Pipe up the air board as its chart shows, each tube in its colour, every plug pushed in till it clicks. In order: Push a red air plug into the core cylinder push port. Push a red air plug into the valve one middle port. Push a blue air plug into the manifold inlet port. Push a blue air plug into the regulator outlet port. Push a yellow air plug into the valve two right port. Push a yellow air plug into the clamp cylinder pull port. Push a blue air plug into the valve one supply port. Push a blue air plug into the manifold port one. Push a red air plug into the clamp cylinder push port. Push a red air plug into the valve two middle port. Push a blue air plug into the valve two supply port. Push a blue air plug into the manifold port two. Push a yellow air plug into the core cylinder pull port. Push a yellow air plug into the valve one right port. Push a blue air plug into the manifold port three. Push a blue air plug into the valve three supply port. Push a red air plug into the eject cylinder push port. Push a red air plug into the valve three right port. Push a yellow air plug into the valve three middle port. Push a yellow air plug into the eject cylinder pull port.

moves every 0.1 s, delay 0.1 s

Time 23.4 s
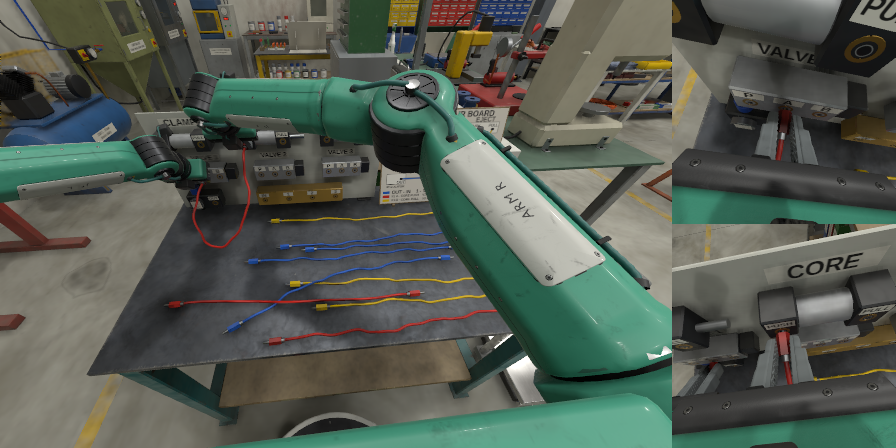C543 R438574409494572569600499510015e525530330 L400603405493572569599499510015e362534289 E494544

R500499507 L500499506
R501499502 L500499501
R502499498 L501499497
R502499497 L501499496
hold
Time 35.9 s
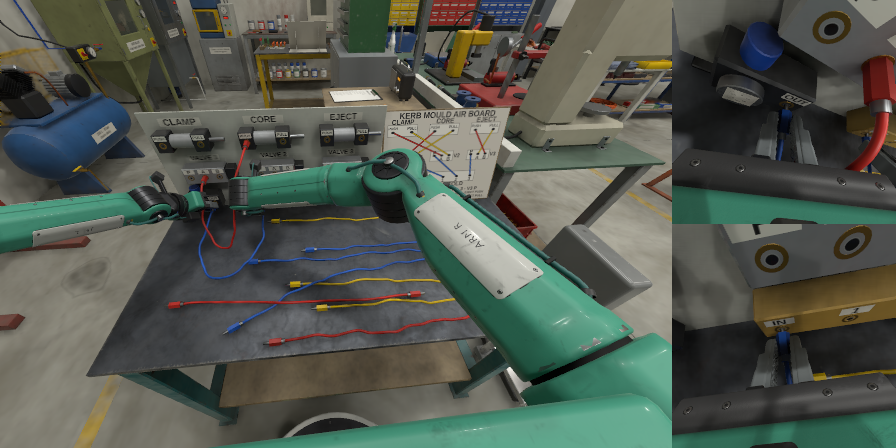C544 R441625408493571570599499510015e526557334 L400628403522565573591460509015e357551285 E494544

R500499513 L500498512e507502510
R500499512 Le506499508
R501499508
R502499503 L501498502
R502499499 L502498497
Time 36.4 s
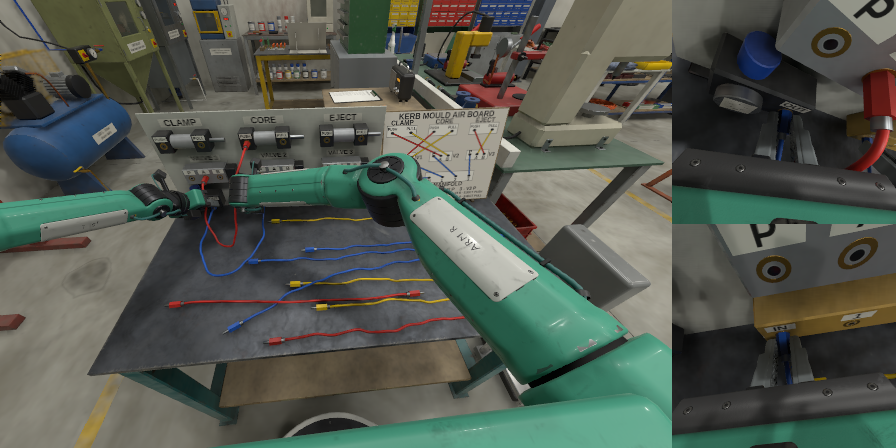C544 R441626409493571570599499510015e525558334 L399628404522565572591459509015e358551286 E494544

R502499498 L502498496
hold
R503498499
hold
R502498499500501500511 L502498498500500500511
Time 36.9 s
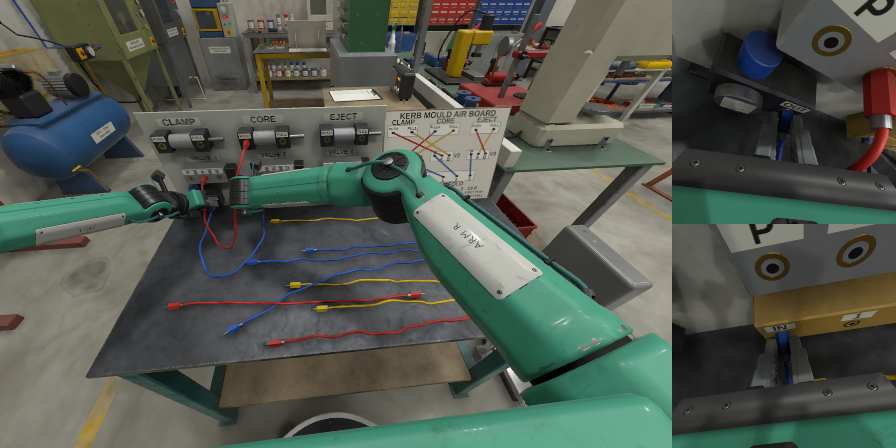C544 R441625408493571571599500511015e527557333 L400628403522565573591459509015e357551284 E494544

hold
hold
hold
R501499497 L502500497
R503493485 L502494486499499501500
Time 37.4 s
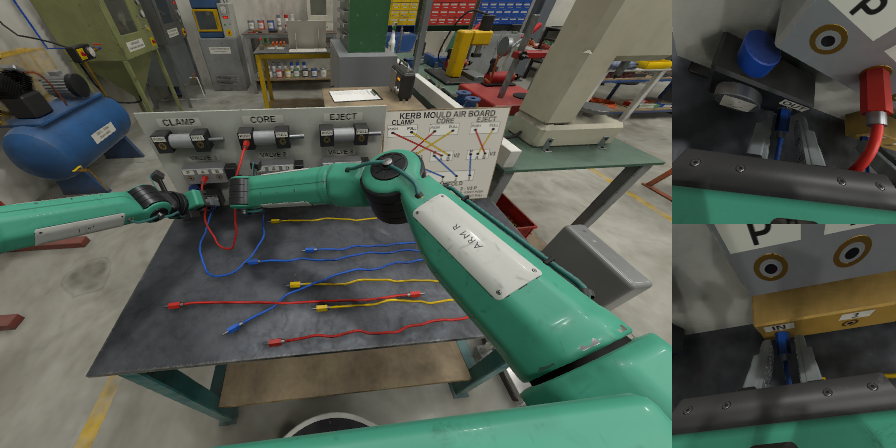C544 R441625408493571570600500510026e526557333 L400628403522565573591459509026e356551284 E494544

R507485473 L503487474499498501500
R521483471 L505480465498493502500
R537487476500501500500 L506477461497487503500
R549493487500506500500 L508473463497484503500
R555497496500512500500 L511470465496484503500
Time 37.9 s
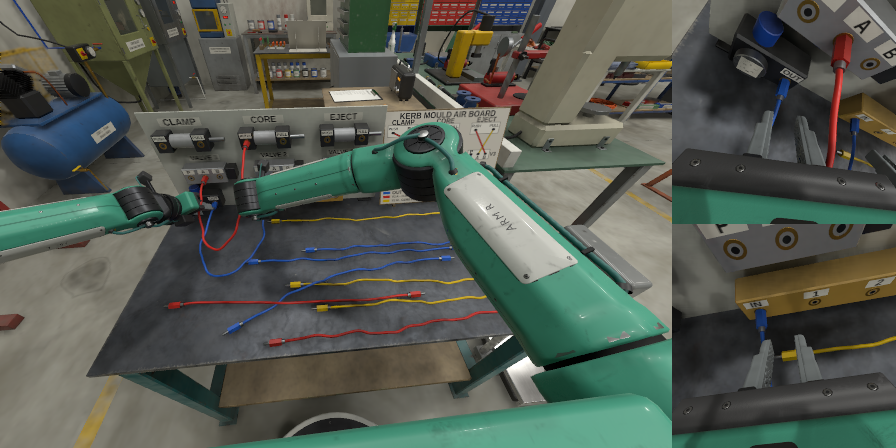C544 R455619396495570571600500506026e542546338 L402617385507568573589463526026e349551271 E494544

R557500501499516500500 L513470467496484503500e500488498
R557501502499517500500 L516470468496484503500e504485505
R557501503500516500500 L521472469496484503500e508483512
R557501503500516500500 L525473470496484504500e512485520
R557500503500517499500 L530476472496484504500e517483528
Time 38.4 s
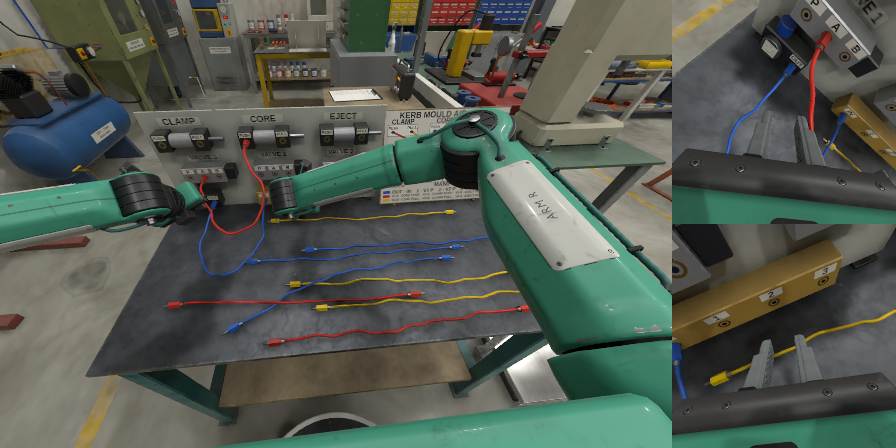C544 R486619397516570569597501477026e560543339 L411601368481573566579471554026e351543273 E494544

R557501502500517499500 L534480475496484503500e525480536
R556502502500516500500 L538485479495484503500
R556501502500516500500 L542489483495484503500
R556500502500516500500 L545493488495484503500
R556500502500516500500 L546497492496484503500
